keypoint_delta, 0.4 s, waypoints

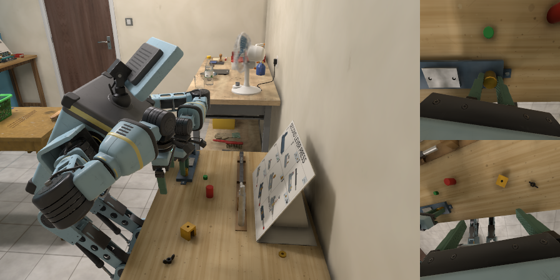R -140 520 827, 2 98 19, -9 19 -98, 110. L -117 693 1150, 1 100 -1, -33 0 -95, 27. Base. Camera 732, 0 43 90, 100 1 0

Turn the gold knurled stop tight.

R500500500 L502500499481501537523499468
